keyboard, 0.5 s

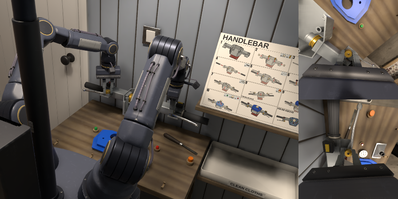R 161 671 1084, 0 100 0, -24 0 -97, 22. L -143 672 1220, 0 100 0, -97 0 -22, 22. Base. Camera 850, 4 50 86, 100 -9 0

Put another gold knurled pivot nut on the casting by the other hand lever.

R> a1 e52 x22 L> e30 x22
